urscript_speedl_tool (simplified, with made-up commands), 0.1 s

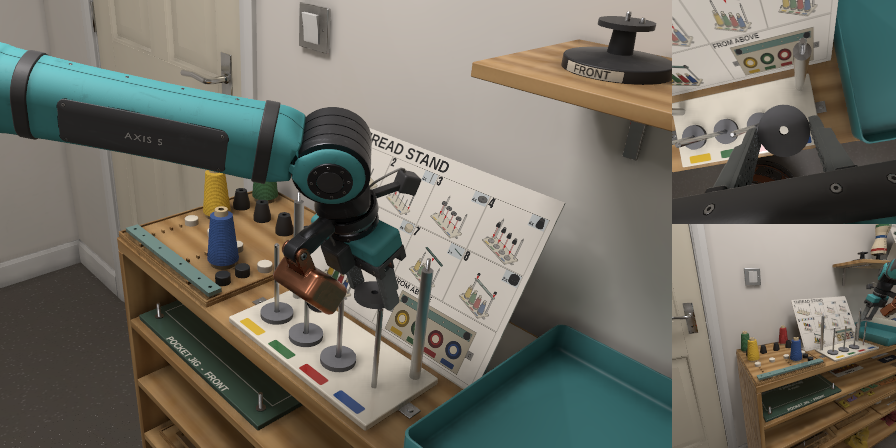R 67 472 740, 27 93 27, 68 1 -73, 53. Camera 648, 2 46 89, 100 -4 0

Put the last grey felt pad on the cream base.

speedl(in_tool([0.001, 0.004, 0.007, 0.00, 0.00, 0.00]), a=5)
rq_move(145)
